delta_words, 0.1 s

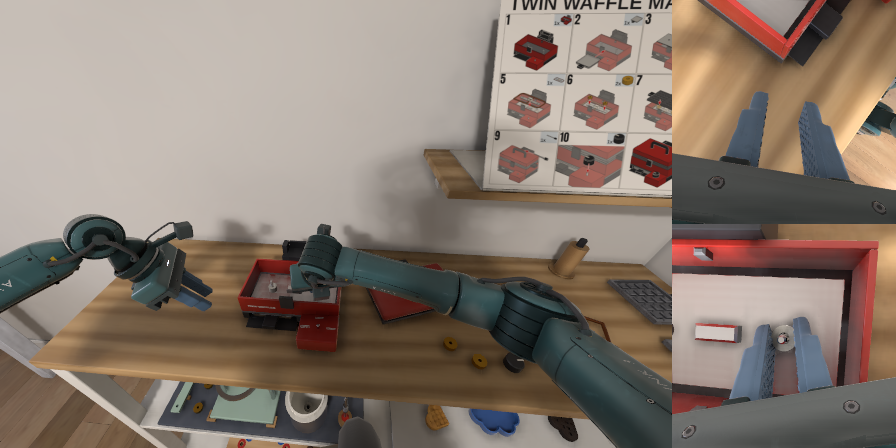R -43 465 397, -9 88 46, 98 1 17, 17. L -266 416 328, 44 88 16, 33 0 -94, 26. Base. Head 4 36. Camera 522, 0 58 81, 100 0 0

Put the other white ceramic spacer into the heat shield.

R down 5 close 15 L right 0 open 1 B500500500 E500501
